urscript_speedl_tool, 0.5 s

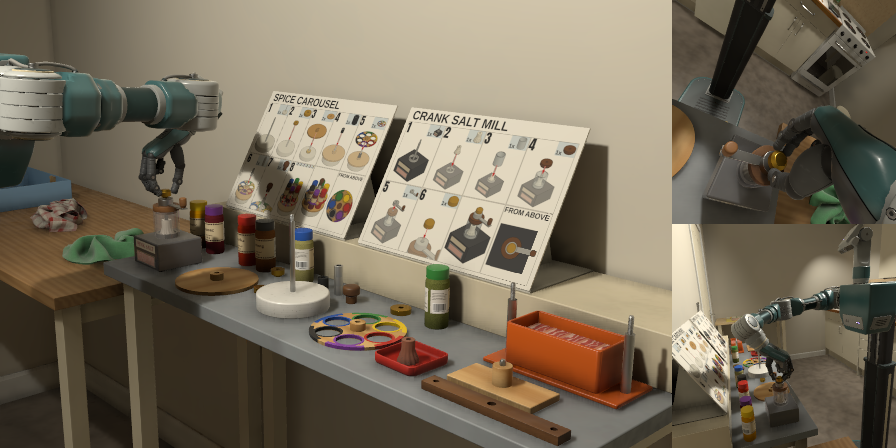R -375 400 1928, 0 100 -1, -85 0 -52, 23, tips 15 25 124, 24 63 125, 7 63 125, -10 41 66, -21 39 59. Camera 569, 0 24 97, 100 0 0

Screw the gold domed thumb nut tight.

speedl(in_tool([-0.003, 0.001, 0.002, 0.01, -0.01, 0.76]), a=5)
rq_move(243)
set_thumb([0.000, 0.018, -0.002])
set_index([-0.001, -0.004, -0.001])
set_middle([-0.002, -0.004, -0.001])
set_ring([0.000, 0.000, -0.005])
set_little([0.001, 0.001, -0.006])
